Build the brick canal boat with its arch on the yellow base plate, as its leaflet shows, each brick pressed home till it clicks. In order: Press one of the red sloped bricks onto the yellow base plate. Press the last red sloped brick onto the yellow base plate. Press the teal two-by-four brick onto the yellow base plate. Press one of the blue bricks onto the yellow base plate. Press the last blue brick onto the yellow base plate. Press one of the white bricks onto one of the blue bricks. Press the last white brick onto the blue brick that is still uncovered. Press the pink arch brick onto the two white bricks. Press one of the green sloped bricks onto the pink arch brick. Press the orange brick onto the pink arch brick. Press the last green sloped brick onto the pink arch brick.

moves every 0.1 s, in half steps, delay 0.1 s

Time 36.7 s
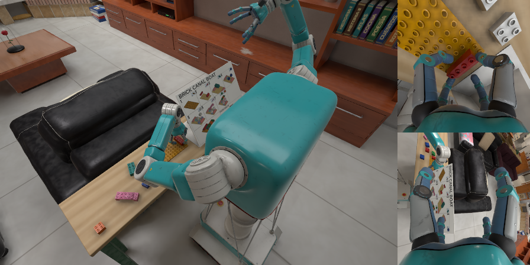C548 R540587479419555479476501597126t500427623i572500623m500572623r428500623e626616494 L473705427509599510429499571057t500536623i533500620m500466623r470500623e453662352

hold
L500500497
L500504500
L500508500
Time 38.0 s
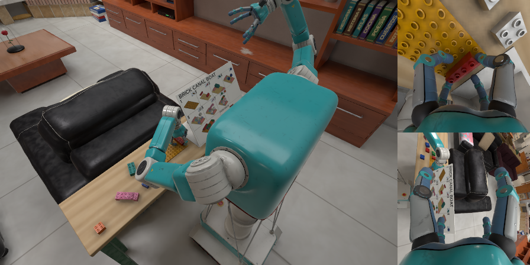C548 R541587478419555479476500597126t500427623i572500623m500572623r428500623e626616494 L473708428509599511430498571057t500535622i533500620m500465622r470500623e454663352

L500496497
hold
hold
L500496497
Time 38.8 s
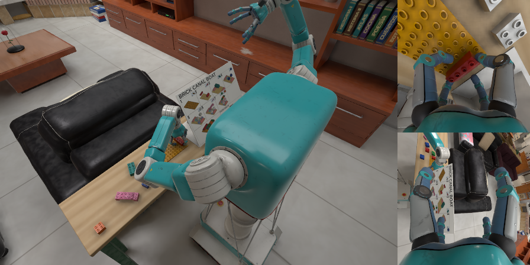C548 R540587479419555479476501597126t500427623i572500623m500572623r428500623e626616494 L473708427509599510429499571057t500535622i533500620m500465623r470500623e453663351

hold
L500500500
L500500500
L502502499
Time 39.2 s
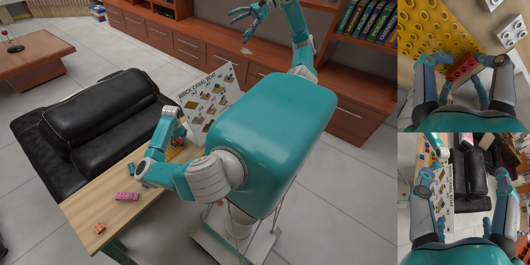C548 R541587479419555479476501597126t500427623i572500623m500572623r428500623e626616494 L473708427509599510429499571057t500535622i533500620m500465623r470500623e453663351

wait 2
Lt500486496m500522494r499500500
L502498499t500499500m500501500r499500500
L502496499t500501500i502500500m500499500r498500500
L500492500t500502500i503500500m500498500r497500500
L502488499t500503500i505500500m500497500r496500500
L502486499t500506500i507500501m500494500r490500500
Lt500506500i506500502r489500500
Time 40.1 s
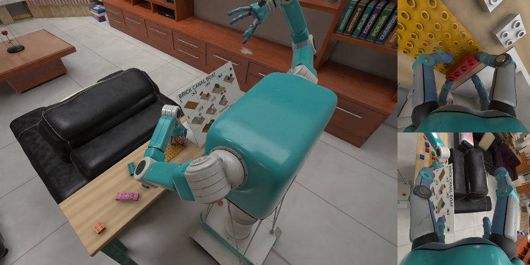C548 R540587479419555479476501597126t500427623i572500623m500572623r428500623e626616494 L473707427509599510429499571063t500538622i535500620m500462623r468500623e453663351

L500494500t500503501i505500503m500496500
Li503500502
hold
hold
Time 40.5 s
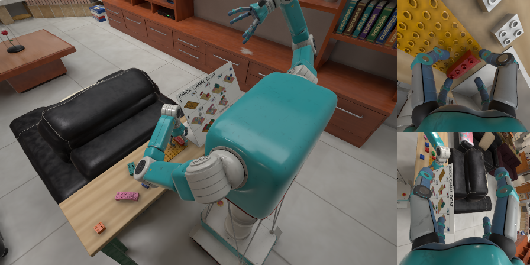C548 R540587479419555479476501597126t500427623i572500623m500572623r428500623e626616494 L473706427509599510429499571073t500543623i543500623m500457623r457500623e453662351

L502494499t500492500i492500501m500508500r509500500
Lt500488500i488500501m500512500r512500500
Lt500488500i488500501m500512500r512500500
Lt500494500i492500500m500506500r508500500
L502498499t500490497i489500496m500515496r512500496
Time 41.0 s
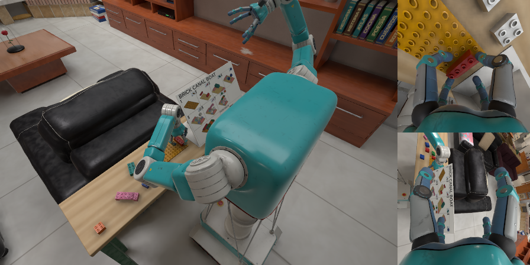C548 R540587479419555479476501597126t500427623i572500623m500572623r428500623e626616494 L473706427509599510429499571060t500536624i533500624m500463624r466500624e453662352

L502502499t500480492i477500489m500530488r524500489
L502508499t500472488i470500483m500539481r531500483
L500512500t500473488i478500488r522500487
L502520499i483500492r509500495
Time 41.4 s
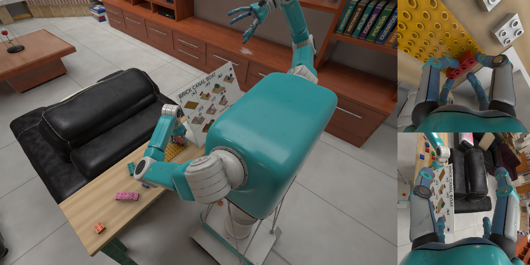C548 R540587479419555479476501597126t500427623i572500623m500572623r428500623e626616494 L473706427509599510429499571057t500535623i520500618m500464623r488500615e453662351

L502528499i484500493m500537483r498500503
L502528499r496500505
L502524499i482500491r497500503
hold
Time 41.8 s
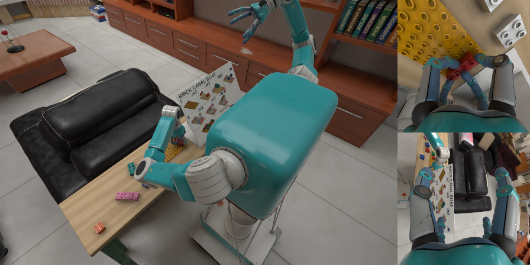C548 R541587478419555479476500597126t500427623i572500623m500572623r428500623e626616494 L473708427509599511430498571057t500534622i519500618m500464622r497500610e453663351

L502522499
L502510499
L502500499
L502498499
Lr499500502
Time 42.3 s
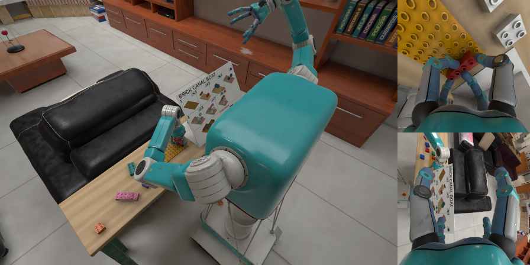C548 R541587479419555479476501597126t500427623i572500623m500572623r428500623e626616494 L473708427509599510429499571057t500534622i519500618m500464622r497500611e453663351

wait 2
L502498499t500480493i486500493m500529489r500500501
L502496499t500493498i495500498m500511498r499500500
L502494499t500501500i501500500m500499500
L500488500t500502500i502500500m500498500r498500500e504502502
L497468500t500503500i503500500m500497500r496500501
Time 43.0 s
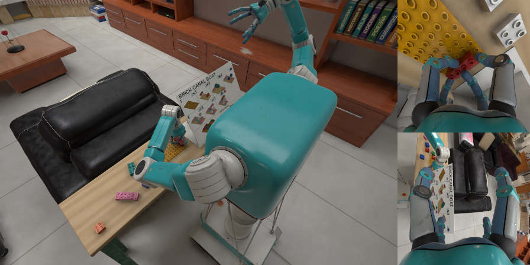C548 R540587479419555479476501597126t500427623i572500623m500572623r428500623e626616494 L473707427509599510429499571061t500536623i521500619m500462623r496500611e453662351

L490452497t500503500i503500500m500497500r495500501
L460450492t500511500i519500503m500489500r473500509
L430458481501498502500t500508500i520500503m500492500r468500510
L421472461507484510500t500505500i518500503m500496500r469500508
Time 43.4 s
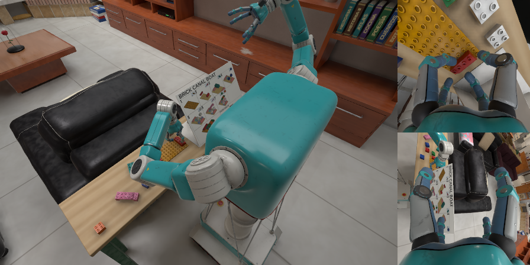C548 R541587479419555479476501597126t500427623i572500623m500572623r428500623e626616494 L466698426508599510429499571074t500543623i530500621m500456623r483500617e450660351

L426482444515470518500r480500504
L439490438523460523500i505500501r489500502e481526408
L447494439526454523500r494500501
L449496438519446513500i502500500
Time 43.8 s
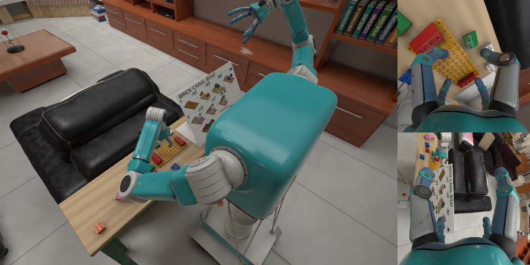C548 R540587479419555479476501597126t500427623i572500623m500572623r428500623e626616494 L451696414491597523416480551078t500546623i544500623m500454623r457500623e444661336

L446494438513442501500r498500500
L445494436510440493500i501500500e491498435
L444494434507438490500e489492439
L441492434505440489500e495494445
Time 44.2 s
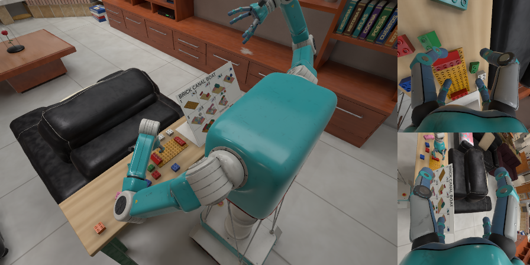C548 R540587479419555479476501597126t500427623i572500623m500572623r428500623e626616494 L440695403480594526404476514078t500546623i545500623m500454623r455500623e443664320

L443492433503442490500e491482445
L446492438505450494500e489480446
L453494447506462498500
L466496458504476499500
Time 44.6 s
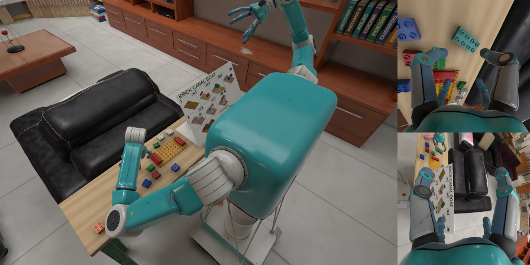C548 R540587479419555479476501597126t500427623i572500623m500572623r428500623e626616494 L426694387476595521407484468078t500546623i545500623m500454623r455500623e441661307

L476494470504486502500
L488496484
L497496495500498500500
hold
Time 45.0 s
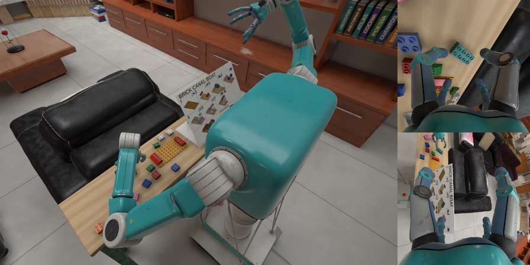C548 R540587479419555479476501597126t500427623i572500623m500572623r428500623e626616494 L422694382474594521410484459078t500546623i545500623m500454623r455500623e442660301

hold
Lt500500501r499500500
Lt500504502i507500501m500497502r492500501
Lt500513503i522500500m500488503r478500500
Lt500521501i541500492m500479501r463500494
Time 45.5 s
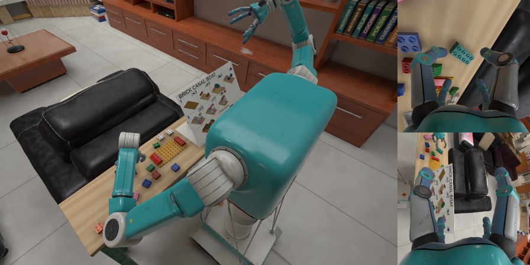C548 R540587479419555479476501597126t500427623i572500623m500572623r428500623e626616494 L422694382474594520410484459083t500548624i548500624m500452624r451500624e442660301

Lt500520499i536500490m500478499r462500488
Li527500488m500484498r473500488
Lt500509498i516500490
Lr493500495
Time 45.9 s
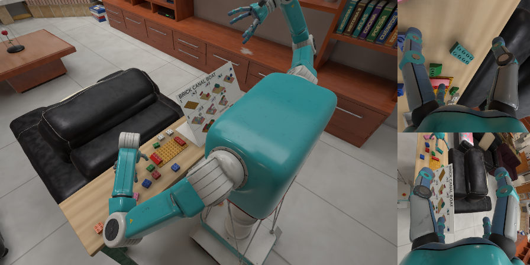C548 R540587479419555479476501597126t500427623i572500623m500572623r428500623e626616494 L422694382474594520410484459126t500570624i588500614m500429624r412500614e442660301

Lt500502499i506500495r495500497
L500500500t500495500i502500498m500504500r495500496
L493508507497500492500t500487500m500512500
L486520515493500483500t500488500
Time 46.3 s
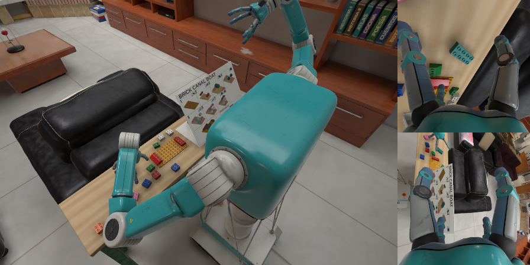C548 R540587479419555479476501597126t500427623i572500623m500572623r428500623e626616494 L421694382474595520410484459126t500570623i595500610m500430624r405500609e442660301

L483526517489500478500t500490500m500510499
L483530514488502476500t500493500m500510499
L490536510491502480500t500495500m500511500
L493538505494500485500t500495500m500512500
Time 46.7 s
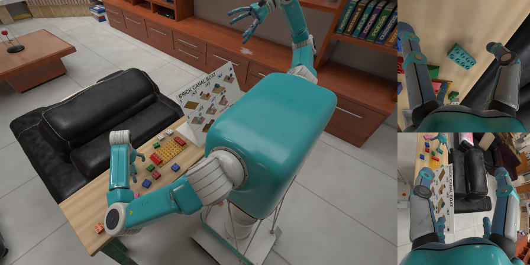C548 R540587479419555479476501597126t500427623i572500623m500572623r428500623e626616494 L418700385489598513408495460103t500558623i594500611m500442623r407500612e440660309

L498534501497500492500t500495500m500512500
L500526500t500493500m500512500
L502514499500500500500t500492500m500512500
Lt500492500m500512500
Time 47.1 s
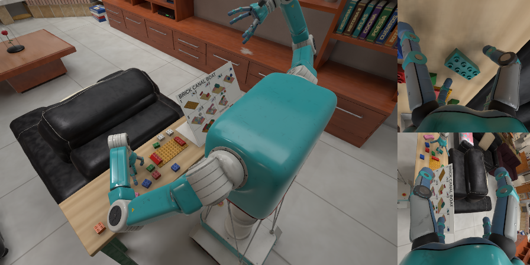C548 R540587479419555479476501597126t500427623i572500623m500572623r428500623e626616494 L418709386496599510408500461079t500550624i594500611m500457623r408500612e441662312

Lt500492500m500510500
Lt500493500m500505500
Lt500488500m500504500
Lt500496500
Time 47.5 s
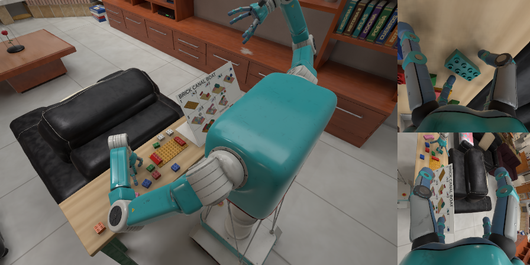C548 R540587479419555479476501597126t500427623i572500623m500572623r428500623e626616494 L418709386496599510408500461060t500541624i594500611m500468623r408500612e441662312

Lt500494498i501500499m500511497r497500498
Lt500499500i502500498m500501500r496500497
Lt500490500m500508500
Lt500489500i503500497m500510501
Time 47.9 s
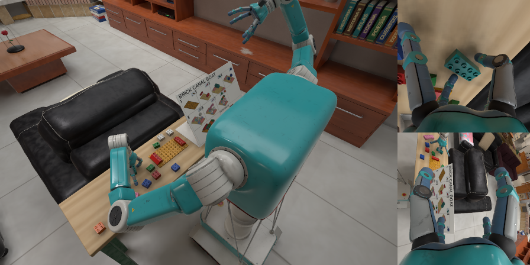C548 R540587479419555479476501597126t500427623i572500623m500572623r428500623e626616494 L418709386496599510408500461048t500534623i593500611m500473622r405500610e441662312

Lt500488500
Lt500488500m500512500
Lt500488500m500506500
Lt500493496i502500498m500512493
